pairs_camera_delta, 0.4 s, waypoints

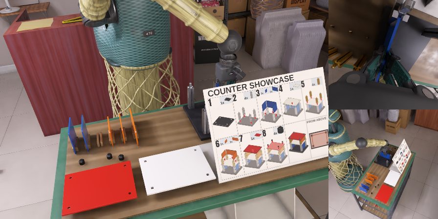R 250 -52 1122, 7 82 57, -97 20 -16, 3. Camera 1491, -8 -83 -56

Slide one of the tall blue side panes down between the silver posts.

position x=+0 y=-1 z=+0 rotation rx=+0.1 ry=-0.1 rz=+0.0 grip=+23
